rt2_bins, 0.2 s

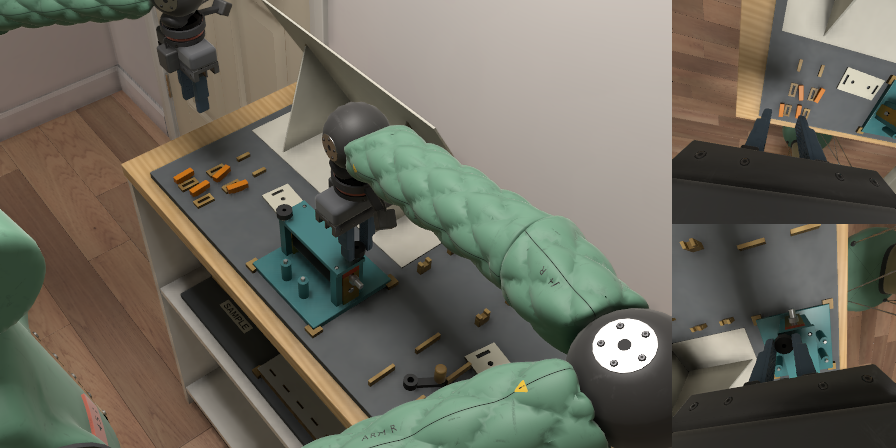R 589 26 128, 0 -2 -100, -100 -5 0, 23. L 541 420 171, 0 -1 -100, 5 -100 1, 34. Camera 109 -620 1033, 39 56 -73, 82 -57 -1

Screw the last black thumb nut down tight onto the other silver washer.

0 128 128 128 130 128 49 255 128 128 128 128 128 128 175
